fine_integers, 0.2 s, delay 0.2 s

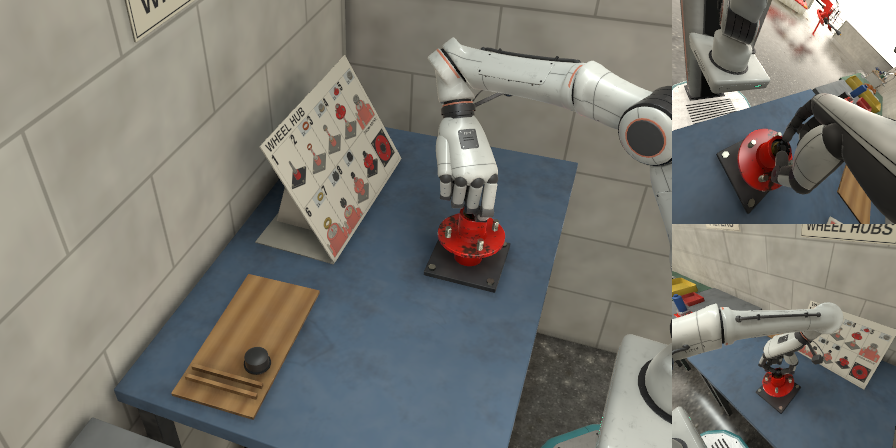R 519 -121 135, -1 1 -100, -55 84 1, 10, tips 23 43 155, 26 86 156, 9 64 89, -14 61 79, -31 59 72. Base. Camera 263 965 1015, 36 -68 -64, -90 -44 -3
51864,-12115,13504,8923,-30000,-140,1025,2333,4347,15483,2585,8595,15562,909,6410,8918,-1417,6130,7907,-3149,5929,7196,0,0,0

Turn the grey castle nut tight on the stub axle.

51720,-12095,13539,11816,-29065,-191,1364,2311,4038,15501,2564,8828,15566,911,6413,8909,-1434,6162,7866,-3048,5928,7263,-6,-4,0
